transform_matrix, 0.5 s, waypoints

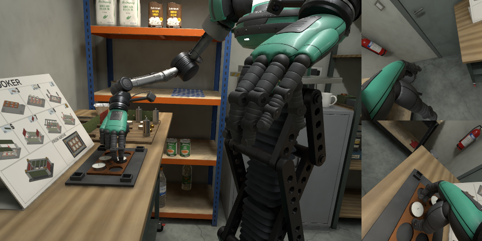R 447 -171 899, 1 0 -100, 46 89 0, 48, tips 15 15 124, 24 78 125, 7 78 125, -10 41 66, -21 40 59. L 393 337 1113, 0 1 -100, -100 1 0, 96, tips 15 12 123, 21 -106 124, 4 -106 125, -13 -107 122, -28 -104 102. Base. Camera 639 547 1191, -48 -85 -24, -87 48 3
right matrix: -0.890 0.456 0.011 0.447 0.456 0.890 -0.002 -0.171 -0.011 0.003 -1.000 0.899; gripper: 0.048; thumb: 0.015 0.015 0.124; index: 0.024 0.078 0.125; middle: 0.007 0.078 0.125; ring: -0.010 0.041 0.066; little: -0.021 0.040 0.059
left matrix: -0.008 -1.000 -0.002 0.393 -1.000 0.008 0.009 0.337 -0.009 0.002 -1.000 1.113; gripper: 0.096; thumb: 0.015 0.012 0.123; index: 0.021 -0.106 0.124; middle: 0.004 -0.106 0.125; ring: -0.013 -0.107 0.122; little: -0.028 -0.104 0.102
base: 0.000 0.000 0.000

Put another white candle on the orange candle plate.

right matrix: -0.865 0.501 0.006 0.411 0.501 0.865 -0.009 -0.229 -0.010 -0.005 -1.000 0.958
left matrix: -0.008 -1.000 -0.002 0.393 -1.000 0.008 0.007 0.337 -0.007 0.002 -1.000 1.113
